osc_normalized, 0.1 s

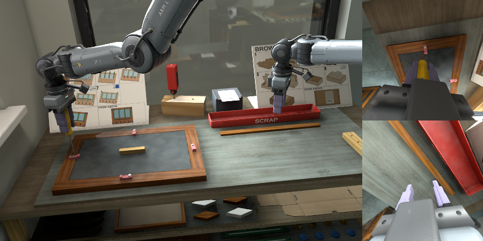R 305 -158 133, 0 0 -100, 64 -77 0, 51. L 489 565 170, 0 -1 -100, 78 -63 0, 27. Base. Camera -547 588 671, 82 -34 -47, -41 -91 -6

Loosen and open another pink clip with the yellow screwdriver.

[0.000, 0.000, 0.000, 0.000, 0.000, 0.000, -0.09, 0.032, 0.021, -0.004, 0.002, 0.001, -0.045, 1.00, 0.000, 0.000, 0.000]
